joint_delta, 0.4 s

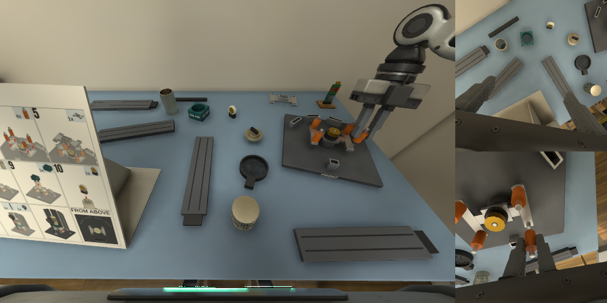R joints 104 61 -102 88 112 -107 45, 399 -341 99, -36 9 -93, -26 -96 0, 17. L joints 135 38 -98 75 121 -103 -3, 464 197 361, 18 -18 -97, -71 -70 0, 110. Torso joints 294. Base. Head 0 50. Camera 117 0 363, 64 0 -77, 0 -100 0

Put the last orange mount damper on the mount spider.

R494502499502499507500495 B500500500
